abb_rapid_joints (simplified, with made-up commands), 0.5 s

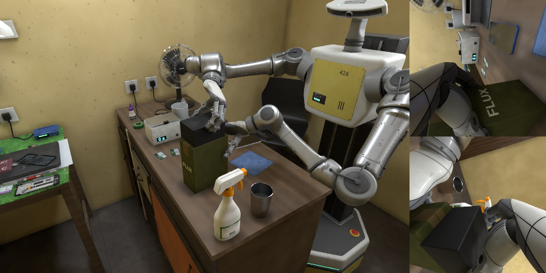R joints 66 50 -40 93 -94 60 120, 685 -81 254, 63 6 -77, -9 100 0, 94, tips 8 -13 132, 25 97 136, 7 97 136, -11 96 132. L joints 49 21 -60 116 11 -67 -15, 625 -95 118, 80 4 -60, -5 100 0, 83, tips 9 5 134, 25 -93 136, 6 -94 136, -11 -93 132. Torso joints 634. Camera 1051 578 632, -42 -76 -50, -87 50 -3
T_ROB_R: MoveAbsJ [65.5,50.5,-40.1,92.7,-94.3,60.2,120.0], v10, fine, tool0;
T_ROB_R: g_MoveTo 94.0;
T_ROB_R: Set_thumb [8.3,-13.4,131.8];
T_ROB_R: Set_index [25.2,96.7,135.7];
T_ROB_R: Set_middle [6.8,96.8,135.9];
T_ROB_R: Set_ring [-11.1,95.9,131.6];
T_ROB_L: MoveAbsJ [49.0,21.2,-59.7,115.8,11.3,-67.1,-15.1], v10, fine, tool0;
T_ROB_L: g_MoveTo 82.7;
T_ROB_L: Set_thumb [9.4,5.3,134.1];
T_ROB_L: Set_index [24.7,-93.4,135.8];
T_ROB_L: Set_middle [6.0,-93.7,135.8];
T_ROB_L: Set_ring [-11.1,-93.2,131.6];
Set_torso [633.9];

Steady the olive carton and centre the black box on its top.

T_ROB_R: MoveAbsJ [66.7,51.0,-39.7,93.0,-93.6,61.3,120.8], v30, fine, tool0;
T_ROB_R: g_MoveTo 103.4;
T_ROB_R: Set_thumb [7.1,-23.7,126.0];
T_ROB_R: Set_index [24.9,119.6,130.7];
T_ROB_R: Set_middle [6.9,120.4,131.2];
T_ROB_R: Set_ring [-11.1,120.3,127.4];
T_ROB_L: MoveAbsJ [49.2,21.3,-59.7,115.7,11.7,-67.1,-15.3], v10, fine, tool0;
T_ROB_L: g_MoveTo 85.2;
T_ROB_L: Set_thumb [9.5,6.0,134.1];
T_ROB_L: Set_index [24.7,-94.9,135.8];
T_ROB_L: Set_middle [6.0,-94.7,135.8];
T_ROB_L: Set_ring [-11.1,-94.3,131.6];
